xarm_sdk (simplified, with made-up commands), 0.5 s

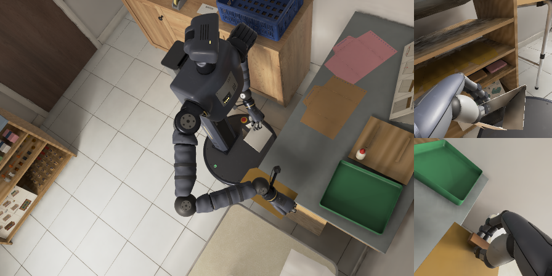R 536 -268 891, 1 0 -100, 100 -2 1, 15, tips 16 32 123, 24 62 125, 6 61 125, -10 43 56, -22 42 50. L 116 84 570, 5 -39 -92, -97 21 -14, 0, tips 15 -41 124, 24 -52 125, 6 -53 125, -10 -43 56, -22 -42 51. Base. Camera 717 -478 2454, -40 18 -90, 81 53 -25
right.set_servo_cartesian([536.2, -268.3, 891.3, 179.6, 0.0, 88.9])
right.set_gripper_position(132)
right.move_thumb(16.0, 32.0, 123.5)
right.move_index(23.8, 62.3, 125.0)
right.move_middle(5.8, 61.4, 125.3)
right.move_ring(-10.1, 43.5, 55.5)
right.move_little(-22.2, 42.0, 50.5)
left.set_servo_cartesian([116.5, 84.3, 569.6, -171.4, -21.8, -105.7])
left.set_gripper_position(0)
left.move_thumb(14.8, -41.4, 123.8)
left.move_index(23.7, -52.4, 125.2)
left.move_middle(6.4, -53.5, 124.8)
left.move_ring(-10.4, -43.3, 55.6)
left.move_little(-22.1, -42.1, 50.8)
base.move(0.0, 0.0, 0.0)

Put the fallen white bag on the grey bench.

right.set_servo_cartesian([533.2, -293.8, 894.0, 179.8, 0.0, 88.9])
right.set_gripper_position(4)
right.move_thumb(16.0, 49.0, 117.5)
right.move_index(22.9, 56.1, 123.0)
right.move_middle(6.0, 52.9, 121.9)
right.move_ring(-10.2, 43.7, 55.4)
right.move_little(-21.5, 41.1, 51.1)
left.set_servo_cartesian([143.8, 17.3, 601.0, -183.0, -40.0, -100.1])
left.move_thumb(15.9, -54.5, 118.8)
left.move_index(22.1, -45.9, 122.7)
left.move_middle(5.8, -50.1, 123.3)
left.move_ring(-10.6, -42.9, 55.5)
left.move_little(-21.7, -42.0, 50.7)
